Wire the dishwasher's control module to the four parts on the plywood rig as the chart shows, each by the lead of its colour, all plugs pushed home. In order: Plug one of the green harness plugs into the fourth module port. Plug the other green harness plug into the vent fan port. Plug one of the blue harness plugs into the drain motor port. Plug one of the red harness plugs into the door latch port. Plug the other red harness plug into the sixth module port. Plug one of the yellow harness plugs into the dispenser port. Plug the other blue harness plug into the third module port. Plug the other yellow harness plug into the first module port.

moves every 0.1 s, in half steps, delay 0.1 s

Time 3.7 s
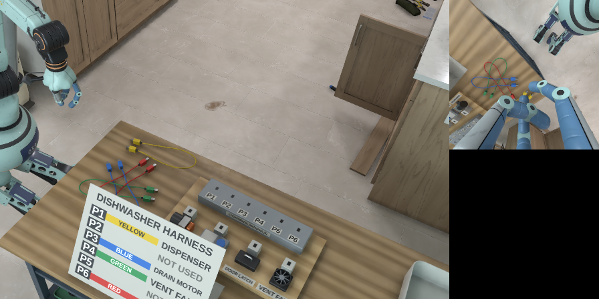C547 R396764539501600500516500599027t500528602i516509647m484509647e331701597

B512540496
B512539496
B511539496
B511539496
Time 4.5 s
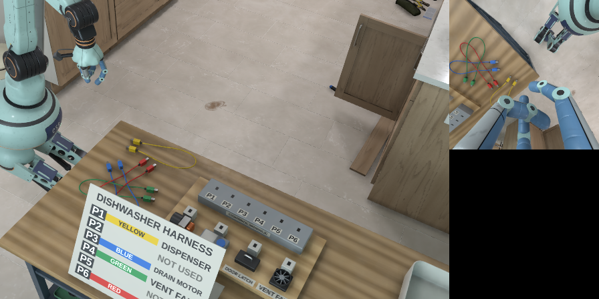C547 R411764569501600500519500598027t500529602i516509647m484509647e347701628

B510533497
B509531497
B508529497
B508527497
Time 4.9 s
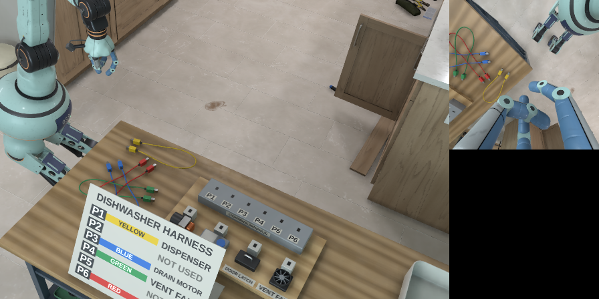C547 R418764582501600500519500598027t500528602i516509647m484509647e354701641

B507525497
B507523498
B506520498
B505518498
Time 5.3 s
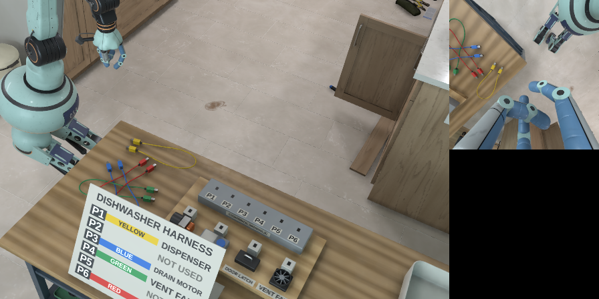C547 R422764591501600499520500598027t500529602i516509647m484509647e359701651

B504516498
B504513499
B503510499
B502508499
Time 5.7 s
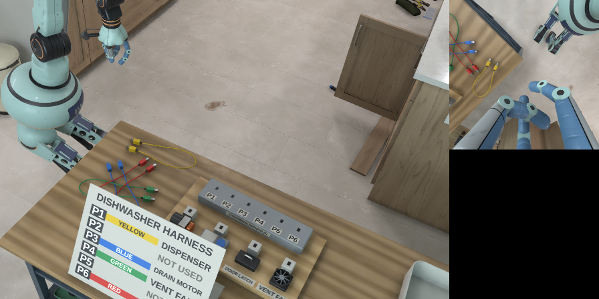C547 R425764597501600499521500598027t500528602i516509647m484509647e363701658

B502506499
hold
hold
hold
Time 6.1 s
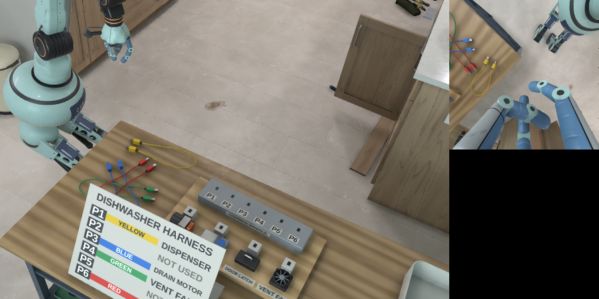C547 R427764600501600499521500598027t500529602i516509647m484509647e364701660

hold
hold
hold
hold
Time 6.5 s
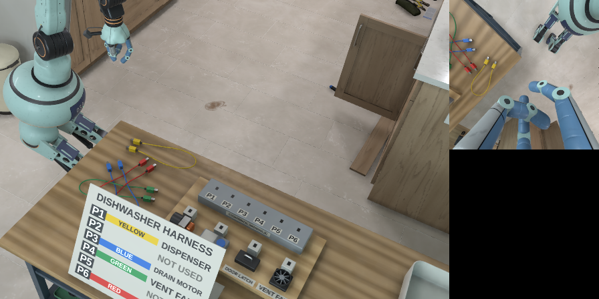C547 R427764599501600500521500598027t500529602i516509647m484509647e364701660

hold
B501501498
B503504494
B505506489
B506508485
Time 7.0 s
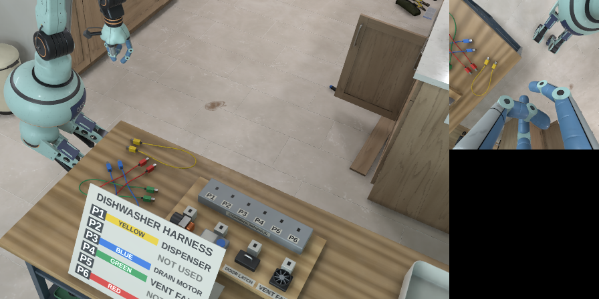C547 R427764599501600500522500598027t500528602i516509647m484509647e365701661

B508510482
B510513479
B511515475
B513517471
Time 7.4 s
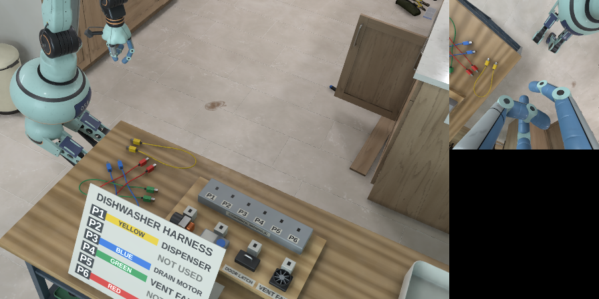C547 R428764599501600500528500596027t500529602i516509647m484509647e369701664

B515518468
B517520464
B518522461
B519524457
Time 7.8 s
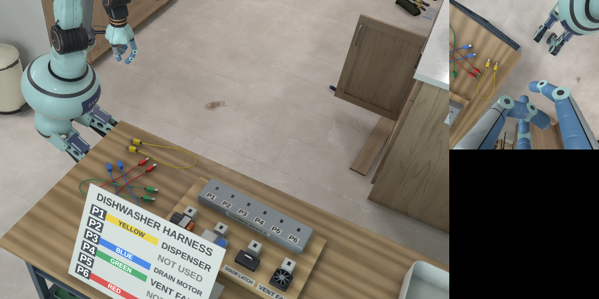C547 R430764599501600500537500593027t500528602i516509647m484509647e378701669

B521526455
B523527451
B523528449
B525530446
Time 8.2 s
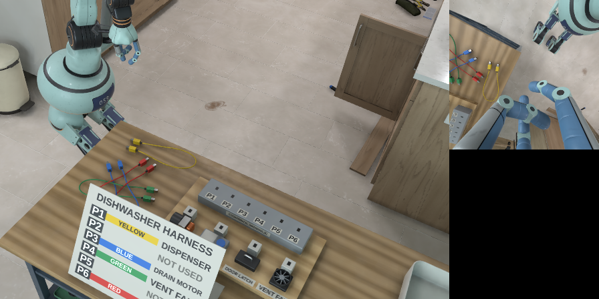C547 R434764599501600499550500587027t500529602i516509647m484509647e391701675

B526532444
B528533441
B528534440
B529534439
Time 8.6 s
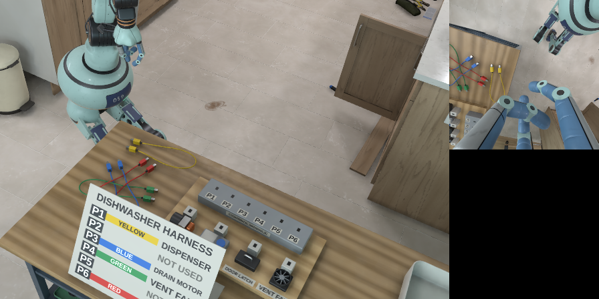C547 R438764598500600499564500577027t500529602i516509647m484509647e408701680

B530536436
B531536435
B532537432
B532537433
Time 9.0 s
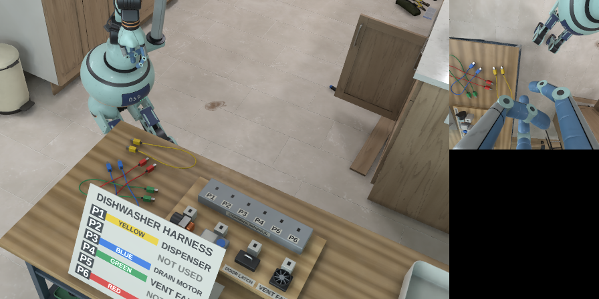C547 R441764596500600499578500563027t500528602i516509647m484509647e429701683

B532538431
B532538432
B533539430
B533539430
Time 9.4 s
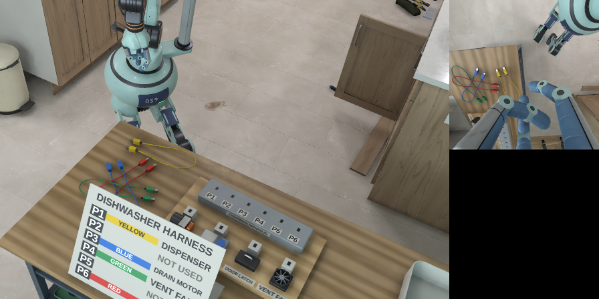C547 R445764593500600499589500545027t500529602i516509647m484509647e450701680

B533538431
B533538432
B533538431
B532538431
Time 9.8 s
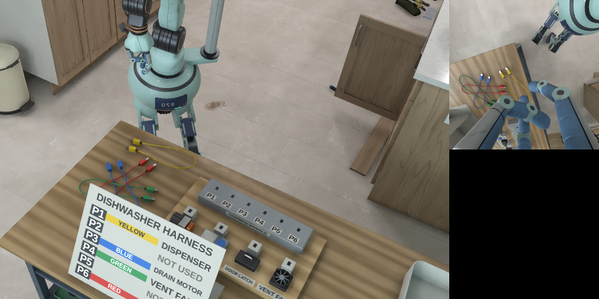C547 R448764589500600499597500526027t500528602i516509647m484509647e472701674

B532537432
B531536435
B530535437
B529535438
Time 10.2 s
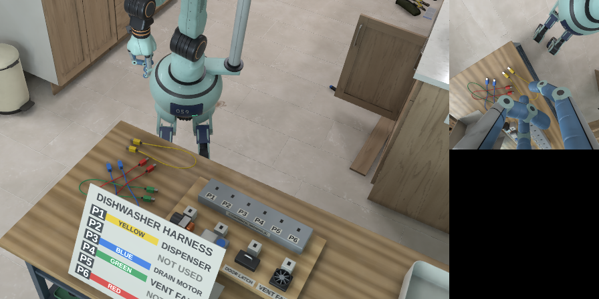C547 R450764585500600499600500505027t500529602i516509647m484509647e491701663

B528534439
B528533440
B527532442
B526531445
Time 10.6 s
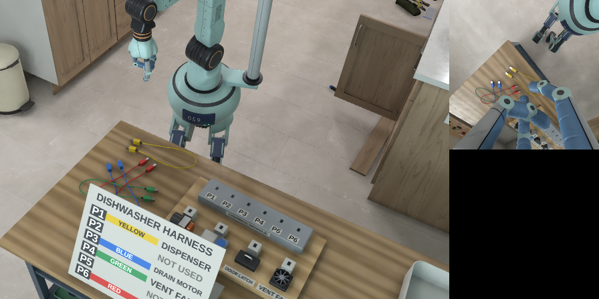C547 R452764581500600499599500487027t500528602i516509647m484509647e505701650

B524530447
B523528450
B522526453
B521525456
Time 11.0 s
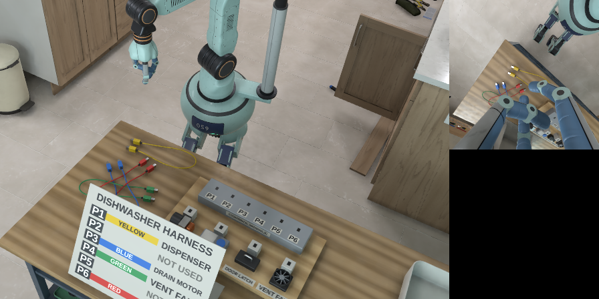C547 R452764578500600499596500472027t500529602i516509647m484509647e516701637

B519523459
B517521462
B515519466
B513518470
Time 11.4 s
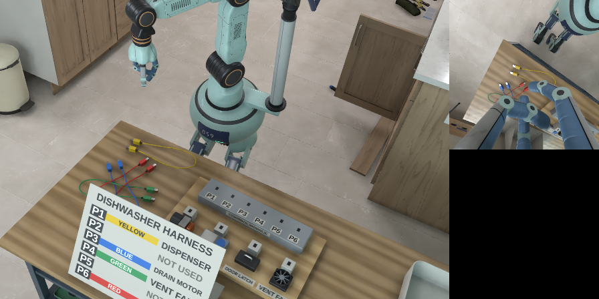C547 R452764575500600499592500460027t500529602i516509647m484509647e523701625

B512516473
B511513477
B509511480
B507509484
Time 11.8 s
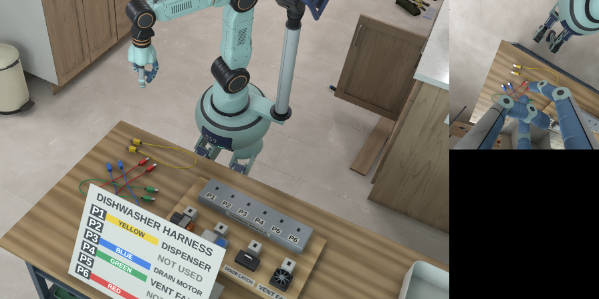C547 R452764573499600500588500453027t500528602i516509647m484509647e527701617

B505507488
B504505492
B502503496
hold
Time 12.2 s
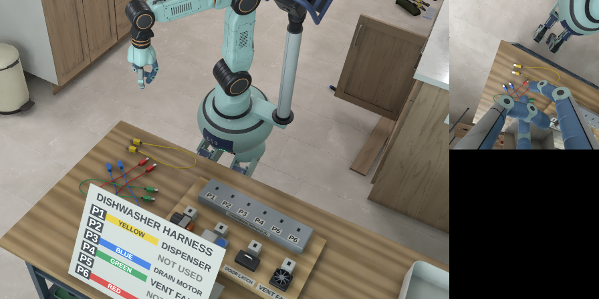C547 R451764572499600500587500450027t500529602i516509647m484509647e528701614

hold
hold
hold
hold
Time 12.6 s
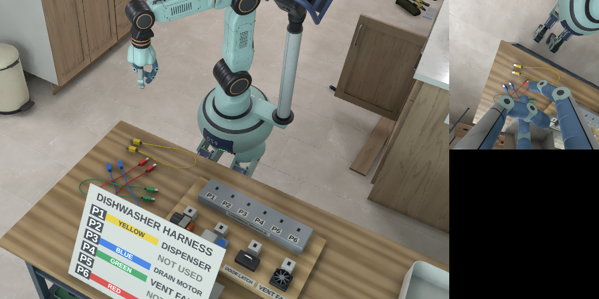C547 R451764573499600500587500450027t500528602i516509647m484509647e528701613

hold
B499500501
B494500510
B486500522
B482500527
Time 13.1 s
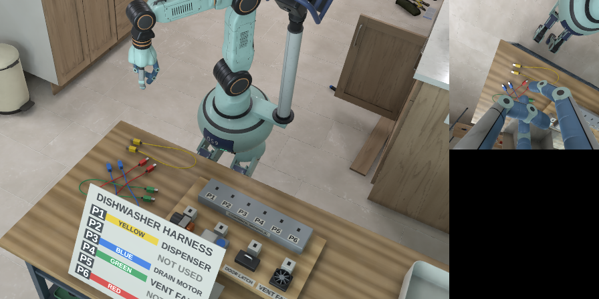C547 R453764572500600500588500452027t500529602i516509647m484509647e529701614

B486501519
hold
hold
hold
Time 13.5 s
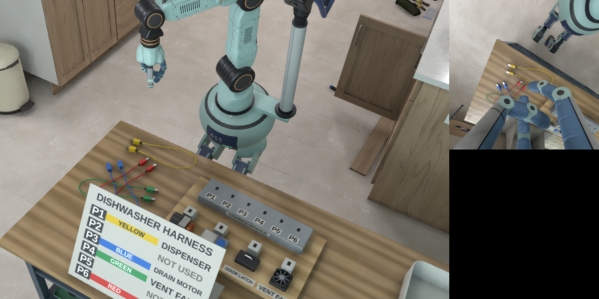C547 R458764573499600499590500456027t500529602i516509647m484509647e532701619

hold
hold
hold
hold
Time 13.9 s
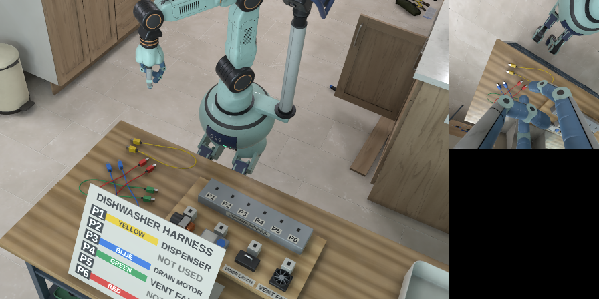C547 R458764573499600500590500456027t500528602i516509647m484509647e532701619

hold
R500500496500502500500
R495500463498510497500
R492500427494520494500
R487502404492538491500
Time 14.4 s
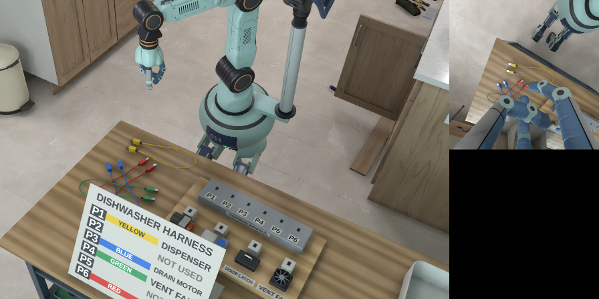C547 R458764570500600499588499453027t500529602i516509647m485509647e530701618

R486502395491556486500
R489502396492566484500
R490502405494570483500
R490500412496572482500
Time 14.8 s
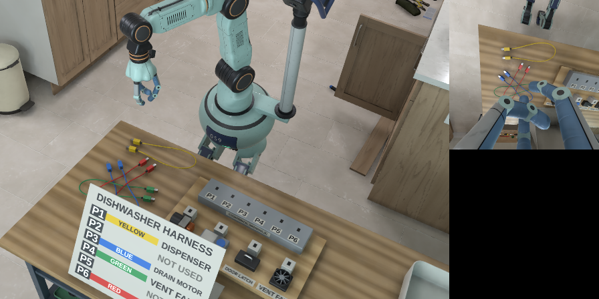C547 R455764548507599492565489425027t500528602i516509647m485509647e517704608

R490502416497572481500
R489508419501572478500
R492514423502572477500
R490524428506570475500
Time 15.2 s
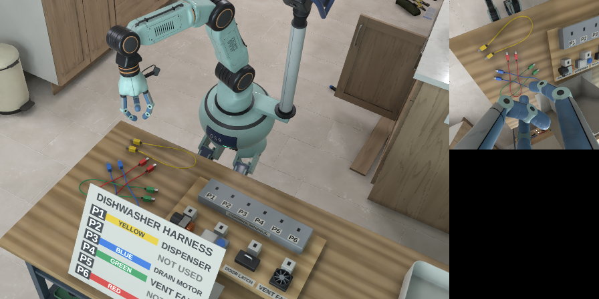C547 R453764530516598485515483403027t500529602i516509647m485509647e506710598

R492532434509570473500
R492542442514568473500
R494550449517566470500
R494556457520564471500
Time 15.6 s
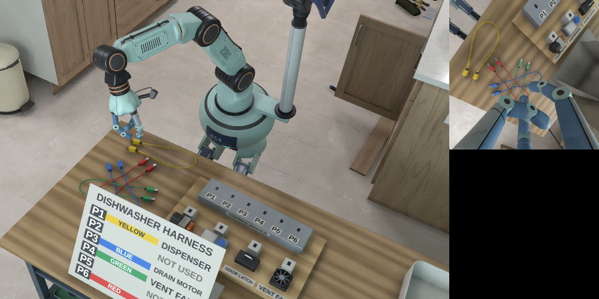C547 R452771515526595482461493408027t500528602i516509647m485509647e496719588

R494562464524564471500
R495568473527564469500
R495570477529562470500
R496574482531560471500
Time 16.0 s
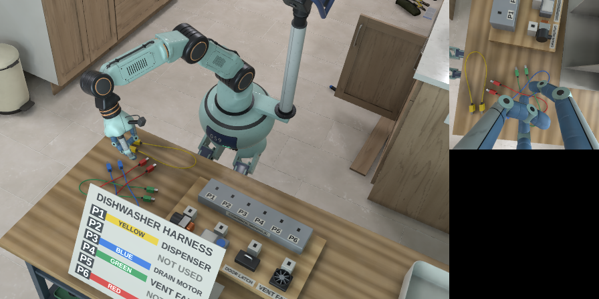C547 R451784507539590483424521438027t500529602i516509647m485509647e487730579

R498580482533558470500
R498586482536554470500
R499590484537550472500
R502590485533538477500
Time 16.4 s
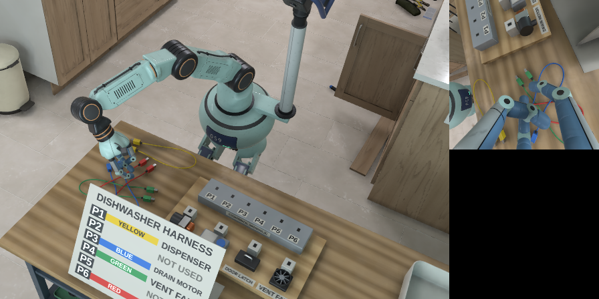C547 R451801503552584486415550483027t500529602i516509647m485509647e479743573

R506584487523526483500
R507572493514514489500
R508552497507504493500
R503528498
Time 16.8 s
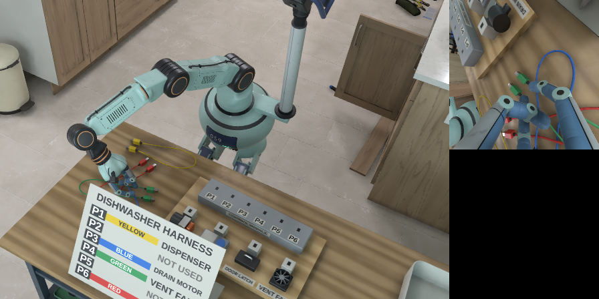C547 R452819500561578489422562511027t500528602i516509647m485509647e474756568

R502510499
hold
hold
hold
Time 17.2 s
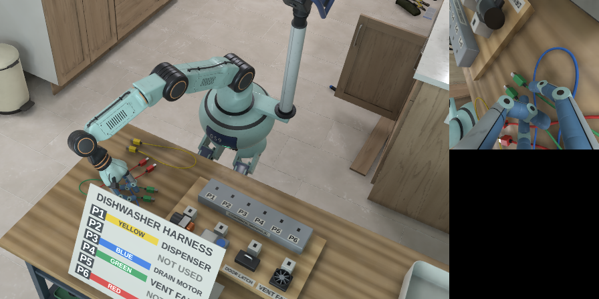C547 R452823500562578490423563512027t500529602i516509647m485509647e474759567

hold
hold
hold
R506506501499500491500
R513512501497500481500
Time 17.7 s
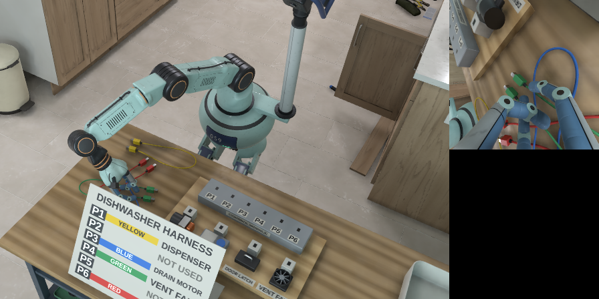C547 R452823500562578490423563512027t500528602i516509647m485509647e474759567

R514516500498500478500
R514514500497502481500
R510514501499502487500
R504514502
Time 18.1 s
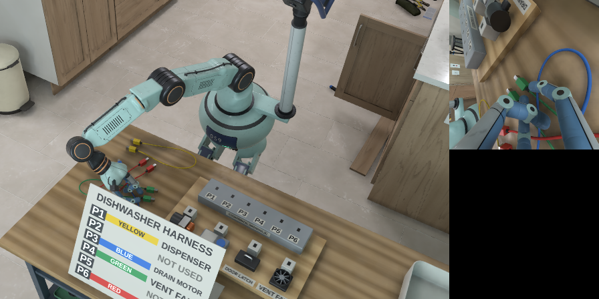C547 R456825500572568488433573511027t500529602i516509647m485509647e471764567

R501512502
R500506500
R500504500
hold
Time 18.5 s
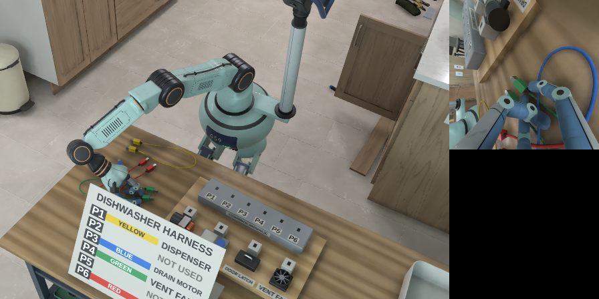C547 R456828500574566488435575511026t500529602i515508647m485509647e471766567

hold
hold
Ri490496499m509495500
Ri480490488m519489488
Ri480490488m519489488
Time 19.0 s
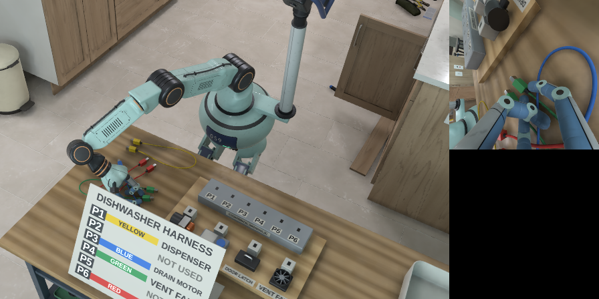C547 R456828501574566488434575511024t500528602i514507647m486508647e471766567

Ri484492488m518490487
Ri480494486m520494486
Ri479496486m521497486
Ri479498486
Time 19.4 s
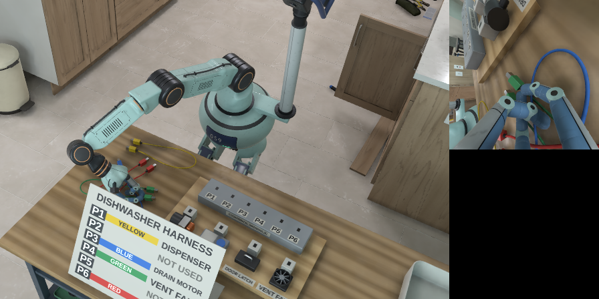C547 R456828501574566488435575511012t500528602i507498642m493498642e471766567

Rt500500499m521499486
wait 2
R500488500498500501500
R502474499497500502500
R503448501496502505500
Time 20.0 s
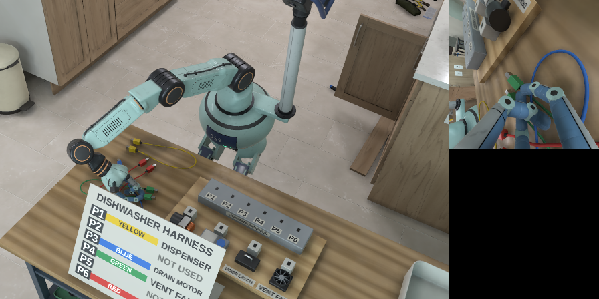C547 R456826500573567488434574511012t500528601i507498642m493498642e471765567

R504424500496504509500
R502394499495508515500
R500376500494512520500
R494368501494518525500
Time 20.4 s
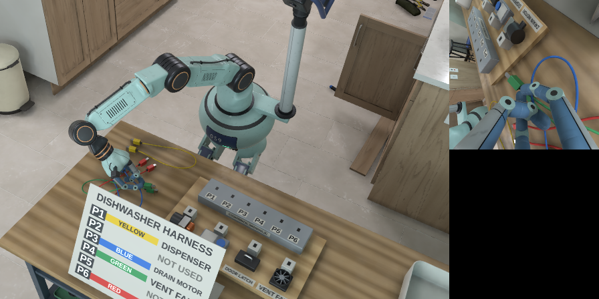C547 R457808500567572482428569511012t500528601i507498642m493498642e475751570

R491368501493522526500
R490366499489526528500
R489364497488528529500
R487366494486532530500
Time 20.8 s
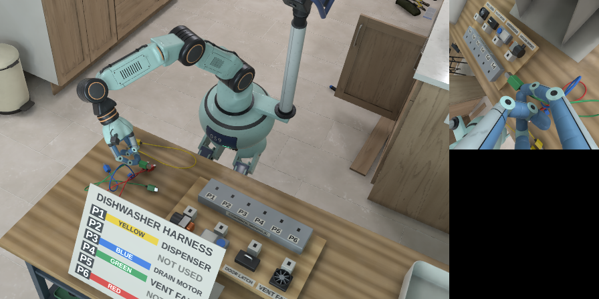C547 R454779500546582466419554521012t500528601i506498642m493498642e486731580

R486370492483534530500
R485370491481534526500
R485370488478534525500
R484368486474534523500
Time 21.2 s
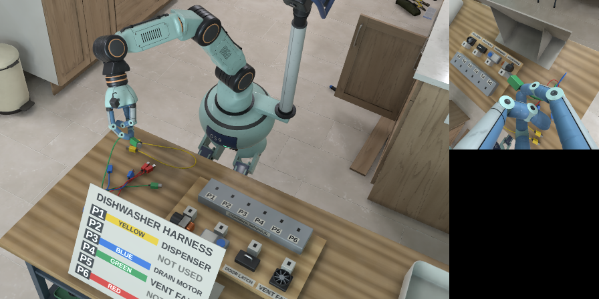C547 R450751497518583448416541536012t500528601i507498642m493498642e497717589

R488368489472532523500
R486368492471532521500
R485364495468530517500
R487364499466526517500
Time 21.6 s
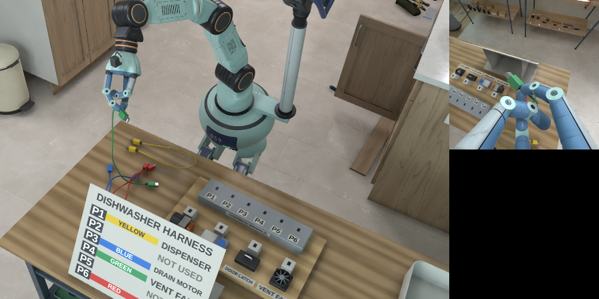C547 R446721495491571430420537548011t500528601i506498642m494498642e506711596

R491364501465524515500
R494368501465520515500t500500501
R496376500466518514500
R496392500470514512500
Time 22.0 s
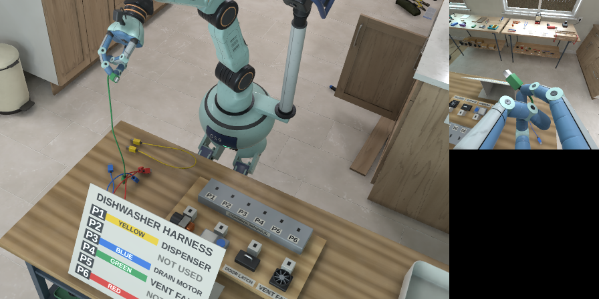C547 R444691495472549418424541551011t500529602i506498641m494498642e510708600

R497414502475510509500
R497444502483508506500
R498470501490504504500
R500486500
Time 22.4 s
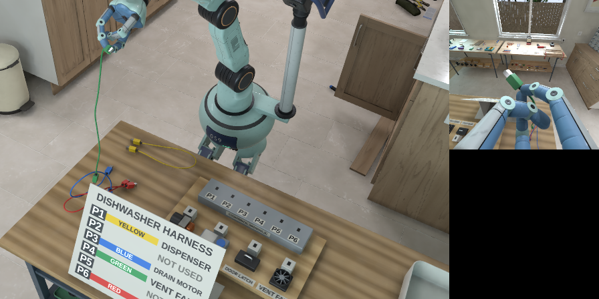C547 R443675495463534414425545549011t500528602i506498641m494498642e511708600

R499498498498500501500
hold
R500500500
hold
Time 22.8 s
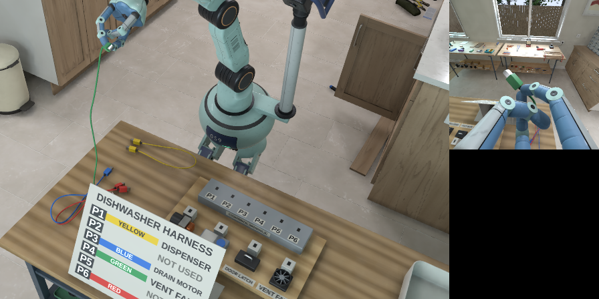C547 R443674495463533413425545549011t500529602i506498641m494498642e511708601

hold
hold
hold
hold
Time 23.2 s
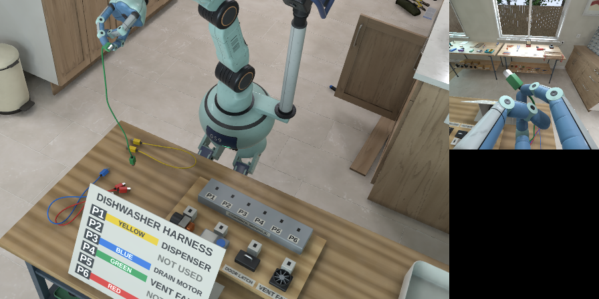C547 R443674495463533413425545549011t500529602i506498641m494498642e511708601

hold
hold
hold
hold
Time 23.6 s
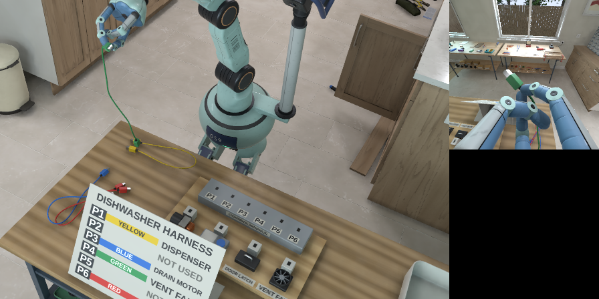C547 R443674495463533413425545549011t500528602i506498641m494498642e511708601

hold
hold
hold
hold
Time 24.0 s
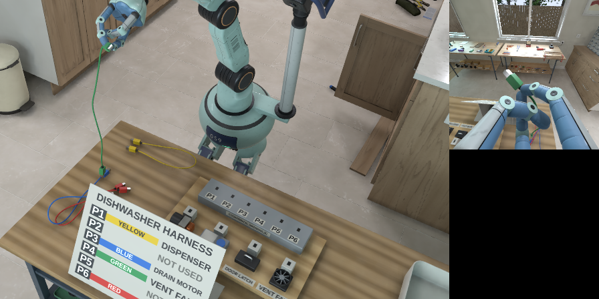C547 R443674495463533413425545549011t500529602i506498641m494498642e511708601

hold
hold
hold
hold
